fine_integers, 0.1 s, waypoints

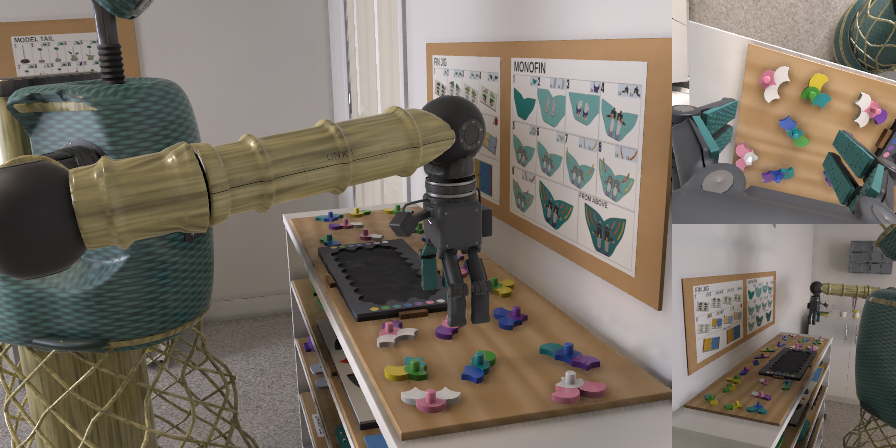R 761 -189 134, 0 4 -100, -55 83 4, 112. Base. Camera 1007 -1021 479, -43 87 -26, 90 43 -5
76147,-18909,13421,-9063,29973,620,11191,0,0,0

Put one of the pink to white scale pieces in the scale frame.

76434,-22857,10254,-9338,30021,156,11194,0,0,1
